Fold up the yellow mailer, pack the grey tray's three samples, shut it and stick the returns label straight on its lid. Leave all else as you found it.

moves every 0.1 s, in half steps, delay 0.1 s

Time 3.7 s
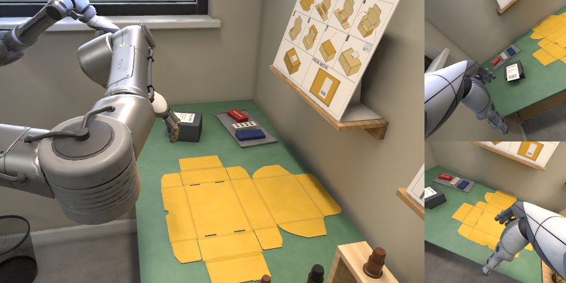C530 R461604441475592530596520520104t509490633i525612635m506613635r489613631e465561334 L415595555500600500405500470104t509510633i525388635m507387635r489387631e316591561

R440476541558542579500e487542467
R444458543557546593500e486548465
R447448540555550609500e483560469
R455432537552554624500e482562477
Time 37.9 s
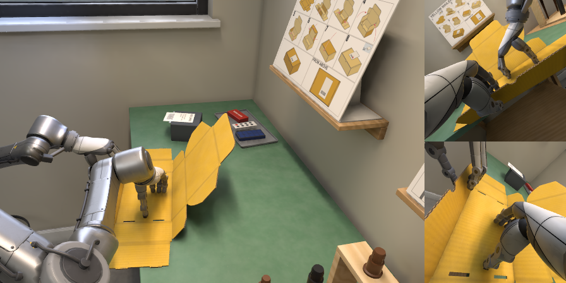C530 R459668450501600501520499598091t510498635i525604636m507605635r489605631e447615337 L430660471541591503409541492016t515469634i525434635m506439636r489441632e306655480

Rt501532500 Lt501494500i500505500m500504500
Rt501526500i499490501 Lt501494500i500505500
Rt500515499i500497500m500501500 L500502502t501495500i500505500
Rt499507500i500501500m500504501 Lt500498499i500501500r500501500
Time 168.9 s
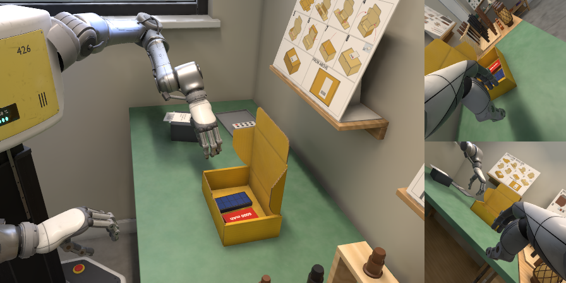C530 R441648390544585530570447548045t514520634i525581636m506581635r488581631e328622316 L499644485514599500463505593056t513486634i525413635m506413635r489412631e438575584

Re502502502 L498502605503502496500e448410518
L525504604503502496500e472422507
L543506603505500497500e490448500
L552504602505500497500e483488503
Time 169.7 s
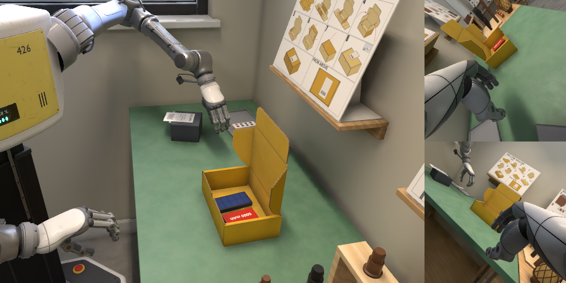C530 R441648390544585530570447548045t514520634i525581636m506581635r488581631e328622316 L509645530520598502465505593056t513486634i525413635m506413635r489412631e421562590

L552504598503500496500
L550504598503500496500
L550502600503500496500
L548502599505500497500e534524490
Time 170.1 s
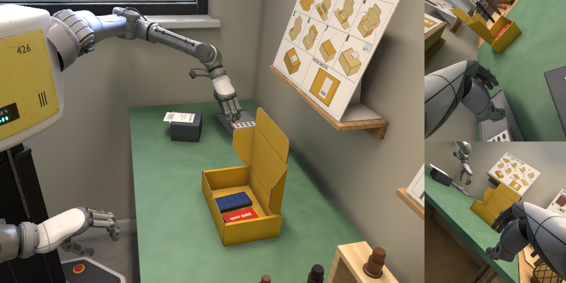C530 R441648390543585530570447548045t514520634i525581636m506581635r488581631e328622316 L519647549522597502465506594056t513486634i525413635m506413635r489412631e421574589

L550502600505500497500e543518487
L550504598503500496500e554522483
L538500575503500496500
L518500538
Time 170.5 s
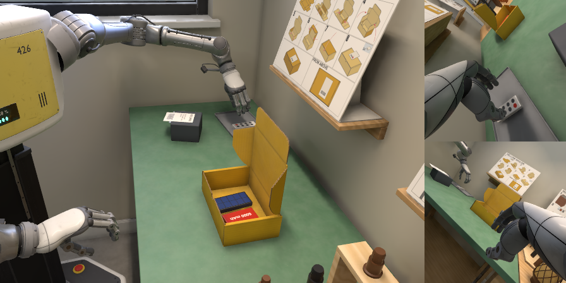C530 R441648390544585530570447548045t514520634i525581636m506581635r488581631e328622316 L531648572525597503466506594056t513486634i525413635m506413635r489412631e430580586

hold
hold
hold
hold
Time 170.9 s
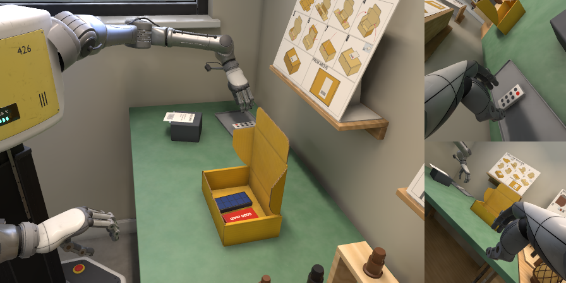C530 R441648390544585530570447548045t514520634i525581636m506581635r488581631e328622316 L534648577526597504466505594056t513486634i525413635m506413635r489412631e433581585

hold
hold
hold
L508520491497500506500t500498500i500502500m500502500r500502500
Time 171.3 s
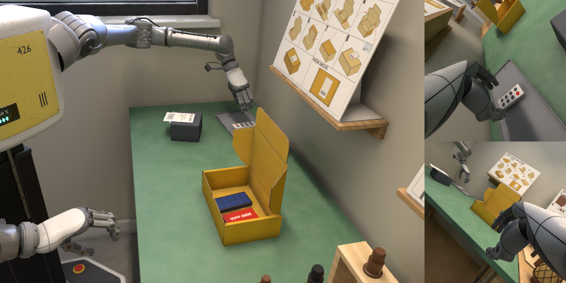C530 R441648390543585530570447548045t514520634i525581636m506581635r488581631e328622316 L534648577526597504466505594056t513486634i525413635m506413635r489412631e433581585

L519546483494500513500i500501500m500501500r500504500
L525558482493500517500t501488498i499507499m500503499r500503500
L523556484495502517500t500499500i500501500m500501500r500501500
L512544488t500495500i500503500m500502500
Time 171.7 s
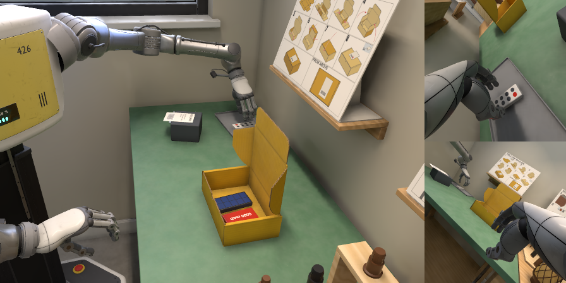C530 R441648390543585530570447548045t514520634i525581636m506581635r488581631e328622316 L538658574516599500466505594046t514479633i524417635m506415635r489416632e441587580

L503532494499500504500t499503501i500499501
L496528499
L496528499i500499500
L498518500
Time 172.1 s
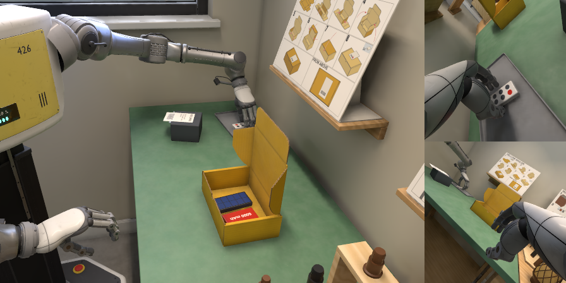C530 R441648390544585530570447548045t514520634i525581636m506581635r488581631e328622316 L539666573512599499466505594048t513481634i525417636m506416635r489415632e447592576

hold
hold
Lt500501500
Lt500498500i500502500m500501500r500502500
L498502500t501495500i500505500m500505500r500505500
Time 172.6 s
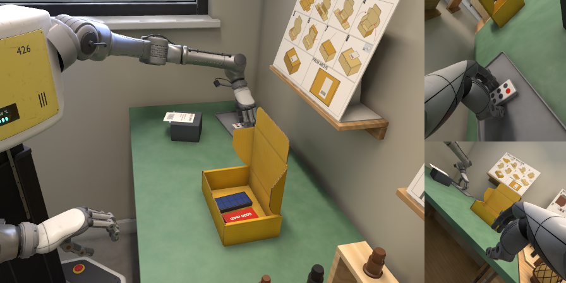C530 R441648390544585530570447548045t514520634i525581636m506581635r488581631e328622316 L539667573512599500466505594049t513481634i525417635m506416635r489415632e448594575

Li500505500r500505500
L498504500t501495500i500505500m500505500r500505500
Lt501495500i500505500m500505500r500505500
Lt501495500i500505500m500505500r500505500
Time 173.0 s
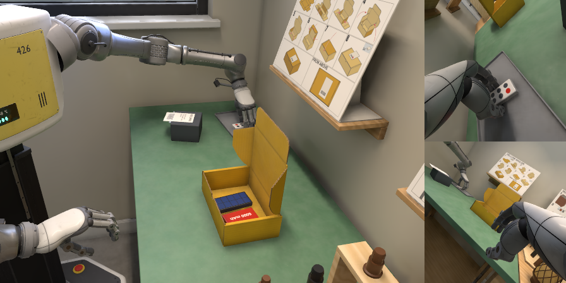C530 R441648390544585530570447548045t514520634i525581636m506581635r488581631e328622316 L539667573512599500466504594041t514479634i525423635m506422635r489422632e448594575

Lt501495500i500505500m500505500r500506500
Lt501494500i500505500m500505500r500506500
Lt500497500i500501500m501500500r500506500
Lt501490498i500503499m500500499r500502499
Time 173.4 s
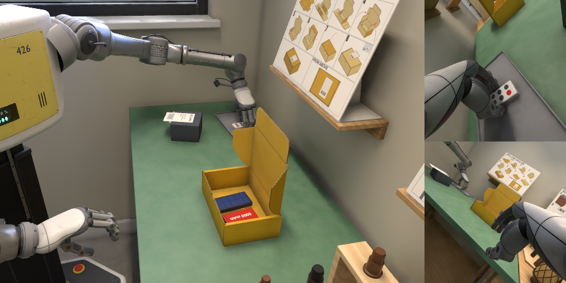C530 R441648390544585530570447548045t514520634i525581636m506581635r488581631e328622316 L539667573512599500466504594035t514479635i525428636m506427636r489429632e448594575

L496502499t502483497i499506498m500502499r500503499
L496482499t502479495i499509497m500504498
L496460499498500498500t502480496m500504499r500503499e487474514
L489438504501500494500t502481496i499510498m500506499e473456526
L480428509504500490500t501481496
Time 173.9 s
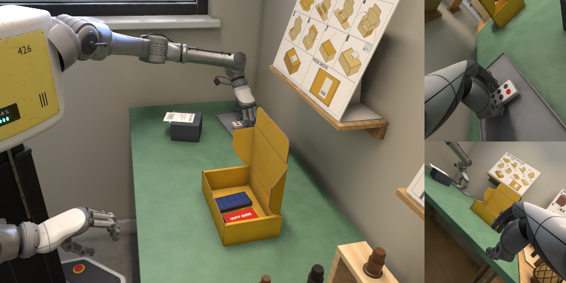C530 R441648391543585530570447548045t514520634i525581636m506581635r488581631e328622316 L539664573513599500466505594033t514477634i525427635m507427635r489428632e447591576

L473422514504500487500t501481496
L473426516504500487500t501481496i499511497r500502500
L482452509502500490500t501481496r500501500
L491482503t501482496
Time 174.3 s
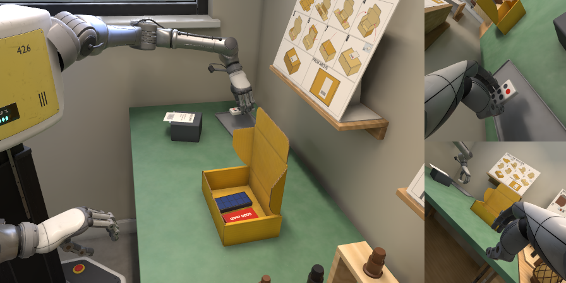C530 R441648390544585530570447548045t514520634i525581636m506581635r488581631e328622316 L535651576520598503466504594033t514476634i525427636m507427636r489430631e436581583

L498498500t501481496m499506497r500501500
Lt501481496
L495496493t501481496
L478494460500500502500t501481496m500506498e480484509
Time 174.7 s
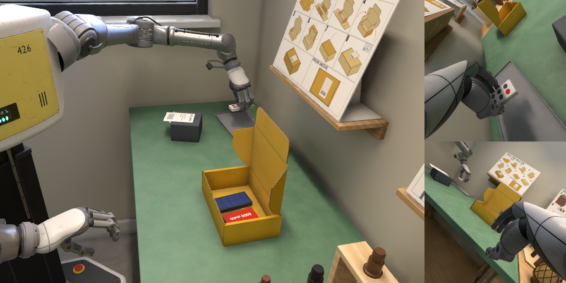C530 R441648390543585530570447548045t514520634i525581636m506581635r488581631e328622316 L535647576523597503466505594033t514476634i525428636m506427635r489430631e434580584

L462494425t501481496e463472516
L451492404500498502500t501481496e459468517
L452492401498498502500t501481496e467470513
L452492401497500504500t501481496
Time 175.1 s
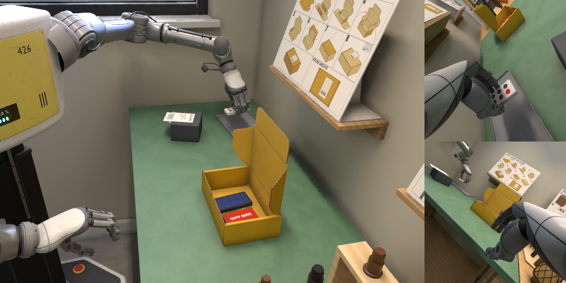C530 R441648390543585530570447548045t514520634i525581636m506581635r488581631e328622316 L528646564522598504465504594033t514476634i525428636m506427635r489430631e428575587

L454494401497500504500t501481496
L454494401t501481496e491468505
L454492401498500502500t501481496e497460504
L452492403t500481496e502468500
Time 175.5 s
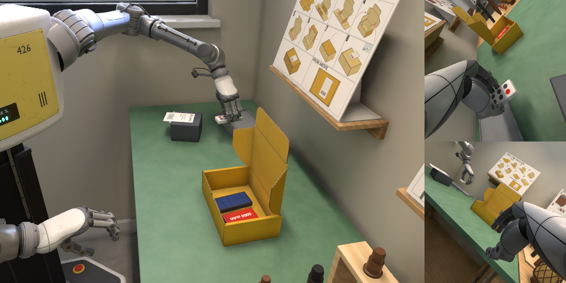C530 R441648390543585530570447548045t514520634i525581636m506581635r488581631e328622316 L519646543520598503465504594033t514476634i525428636m506427635r489430631e424567589

L452492403497500504500t500481496e498502500
L454494403t500481496e500512500
L454494403496498501500t500481496e507516497
L454494401t500481496e509524497
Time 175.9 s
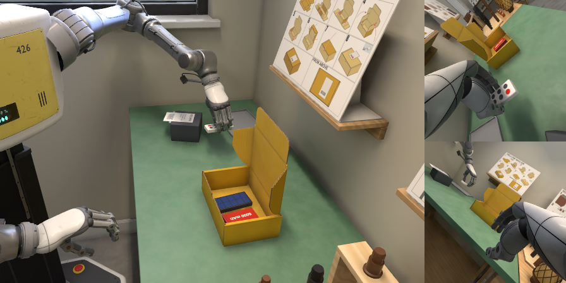C530 R441648390543585530570447548045t514520634i525581636m506581635r488581631e328622316 L509644523517598503464504593033t514476634i525428636m506427635r489430631e424565589

L456492401498500502500t500481496
L462494400497500504500t500481496
L472494400t500481496
L491496397498500502500t500481495
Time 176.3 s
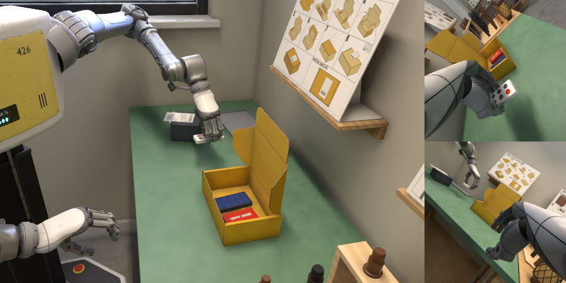C530 R441648390544585530570447548045t514520634i525581636m506581635r488581631e329623316 L501644502516599502463504593033t514476634i525428636m506427635r489430631e428572587

L508496396498500502500t500481495
L518498396497500504500t500481495m500507497
L520498396t500482496
L531498402498500502500t500482496
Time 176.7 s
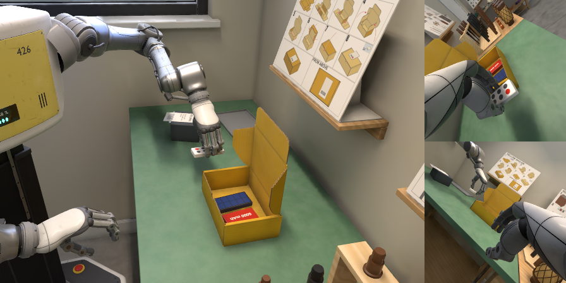C530 R441648390543585530570447548045t514520634i525581636m506581635r488581631e329623316 L501643480514599501463504593033t514476634i525428636m507427635r489430631e443588579

L542500408t500482496
L555502414t500481496e571566419
L560506421498500500500t500481496
L552528442t500481496
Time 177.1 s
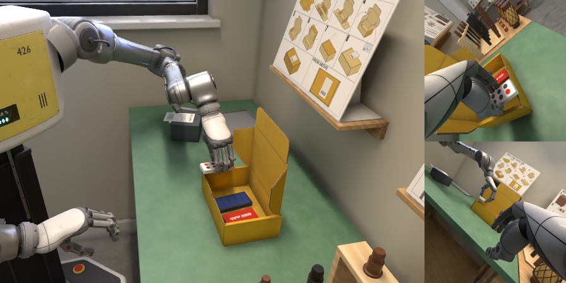C530 R441648390544585530570447548045t514520634i525581636m506581635r488581631e328623316 L508644462513599501463504593033t514476634i525428636m507427635r489430631e460603563

L537554464t500481496
L520574487t499481496
L508578499t499481496
L501566504t499481496
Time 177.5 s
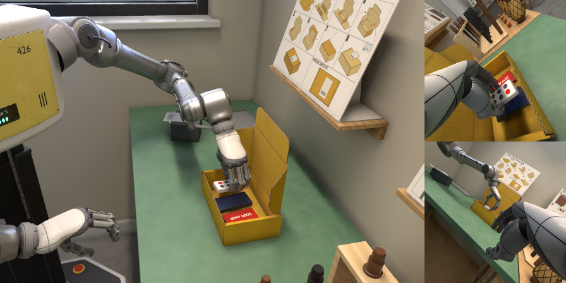C530 R441648390544585530570447548045t514520634i525581636m506581635r488581631e328622316 L519654451512599501463504593033t514477634i525428636m507427635r489430631e465612552

L499544504t499481496
L499522504t499481496
L497508504t499481496
Lt499481496r500499501
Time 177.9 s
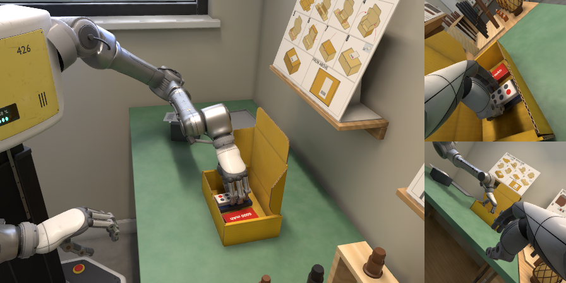C530 R441648390544585530570447548045t514520634i525581636m506581635r488581631e328622316 L519663451513599500463505593033t514477634i525428636m507427635r489430631e462617551

Lt499481496
L500498500500500500500t499481496
Lt499481496
L498500502t499481496
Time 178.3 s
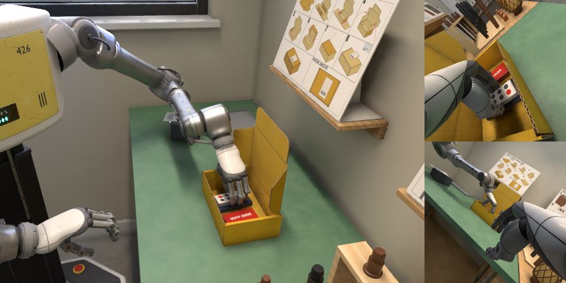C530 R441648390544585530570447548045t514520634i525581636m506581635r488581631e328622316 L519664451514599500463505593033t514477634i525428636m507427635r489430631e462617551

Lt499481496r501500500
L498498500500500500500t499481496
Lt499481496
Lt499481496r500500501
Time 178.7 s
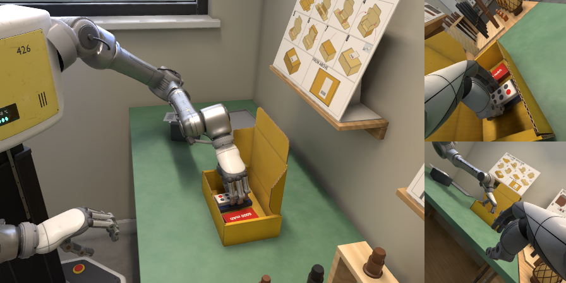C530 R441648390544585530570447548045t514520634i525581636m506581635r488581631e328622316 L519663451514599500463505593033t514477634i525428636m507427635r489430631e461617551

Lt499481496
Lt499482496i499510497
Lt499491498i500505499m500503499
Lt500501500i500499500m500499500r500500499
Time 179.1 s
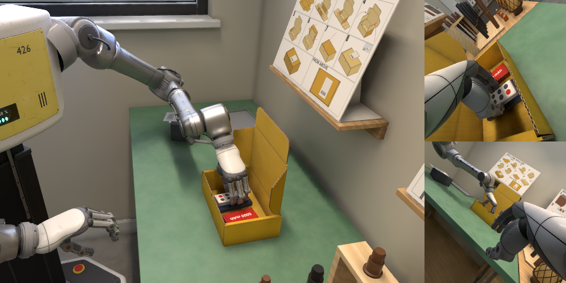C530 R441648390544585530570447548045t514520634i525581636m506581635r488581631e328622316 L519663451514599500463505593033t514477634i525428635m507427635r489430631e462617551

Lr500499500
Lm500499500r500498500
Lt500500499i500499500m500499500
Lt500501500i500498500m500498500r500497500
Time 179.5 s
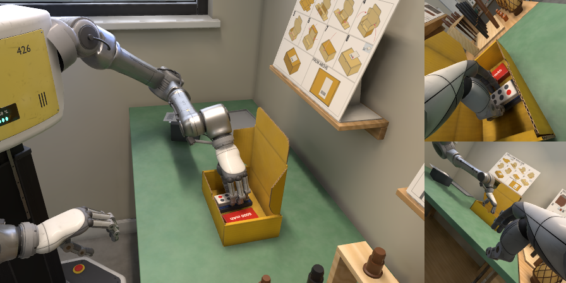C530 R441648390544585530570447548045t514520634i525581636m506581635r488581631e328622316 L519664451514599500463505593037t514479634i525426636m507426635r489429631e462617551

Lt499505500i500494500m500495500r500493500
Lt499504500i500493500m500494500r500490500
Lt500501500
Lt500498500
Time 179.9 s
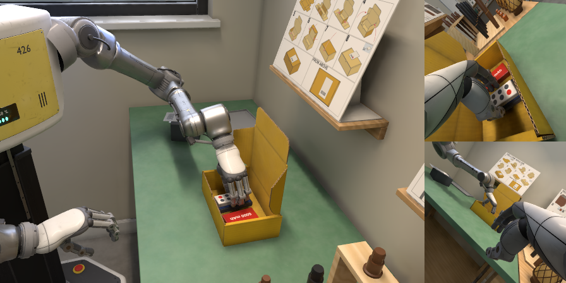C530 R441648390544585530570447548045t514520634i525581636m506581635r488581631e328622316 L519664451514599500463505593047t513483634i525420636m507420635r489420631e462617551

L498472502500500502500
L494430501
L483404495500498500500t500499500
L466404484
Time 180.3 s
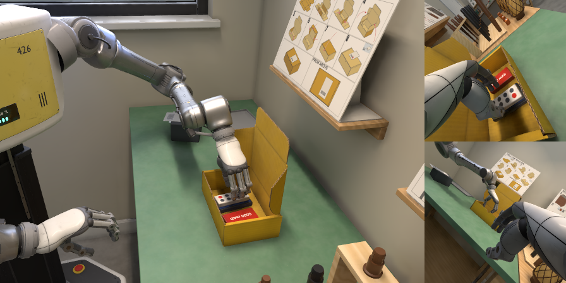C530 R441648390544585530570447548045t514520634i525581636m506581635r488581631e328622316 L519657451513599500463505593046t513481634i525418636m507419635r489418631e464614552

L465422482499490506500
L476440486498478514500
L486452489497468518500
L489458492499466518500
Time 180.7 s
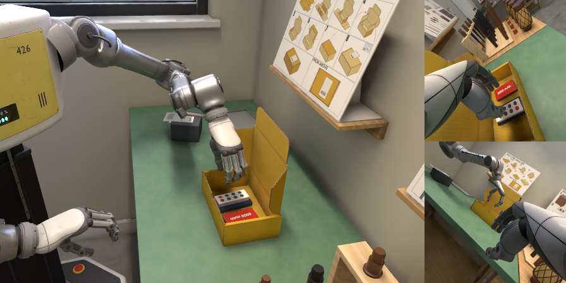C530 R441648390544585530570447548045t514520634i525581636m506581635r488581631e328622316 L513639448507600500452504588045t514480634i525418636m507419635r489418631e468609552

L493468495500474512500
L494484497499488506500
hold
hold
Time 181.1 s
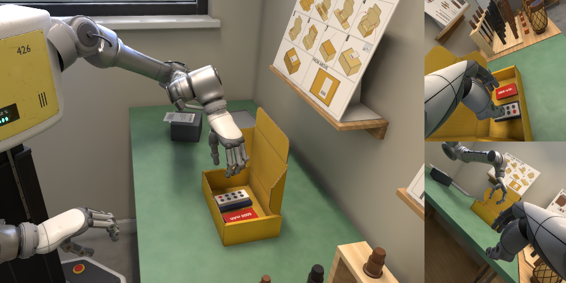C530 R441648390544585530570447548045t514520634i525581636m506581635r488581631e328622316 L511634447500600500439500580045t514480634i525418636m507419635r489418631e471610548

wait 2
B500500501
B499497507
B497493518
B496488531
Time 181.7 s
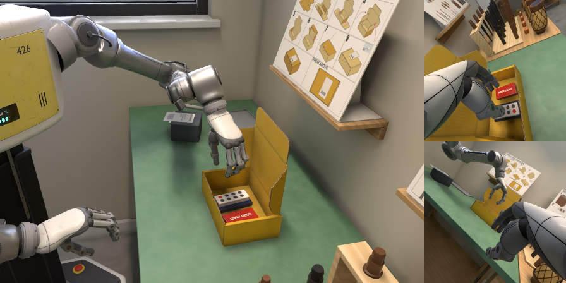C530 R441648390543585530570447548045t514520634i525581636m506581635r488581631e329622316 L511635447500600500439500580045t514480634i525418636m507419635r489418631e470610548

B495484543
B493480553
B492477562
L498498500 B492474570
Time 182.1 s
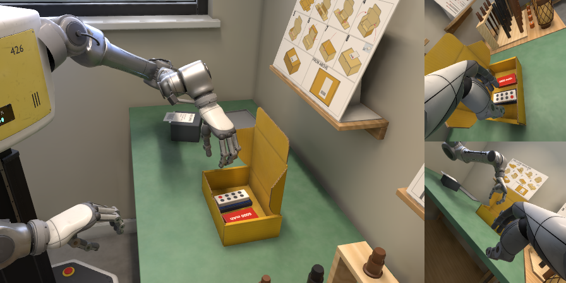C530 R443648395539585535563447557045t514520634i525581636m506581635r488581631e340622308 L505635460500600500430500572045t514480634i525418636m507419635r489418631e453610556

B491472575
B491470579
B491470579
B491470579
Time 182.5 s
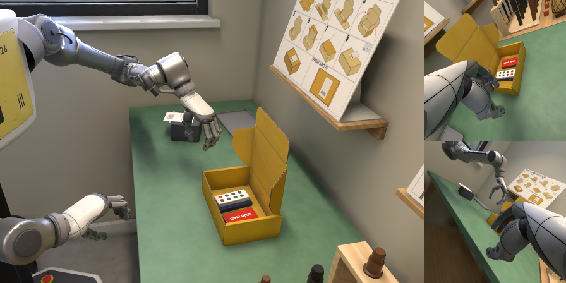C530 R444648404532585542552447567045t514520634i525581636m506581635r488581631e362622297 L494635479500600499418500557045t514480634i525418636m507419635r489418631e420610563

B491472575
B491474570
B492476564
B493479555
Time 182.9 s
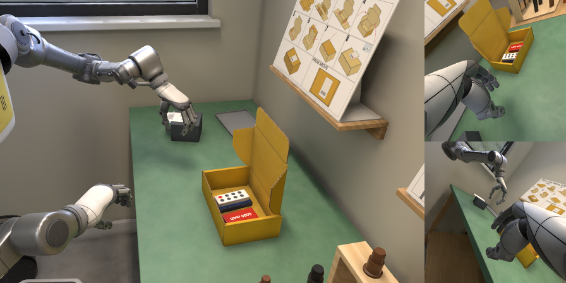C530 R443648414521585548533447578045t514520634i525581636m506581635r488581631e387622292 L473635500500600500406500535045t514480634i525418636m507419635r489418631e385610564

B494483544
B496488532
B498493520
B499497509
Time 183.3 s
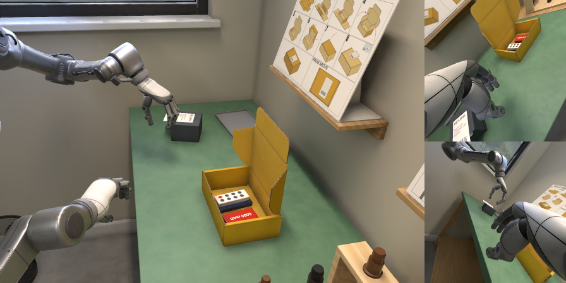C530 R442648420514585551523447582045t514520634i525581636m506581635r488581631e403622291 L459634508500600500403500522045t514480634i525418636m507419635r489418631e364610560

hold
hold
hold
hold
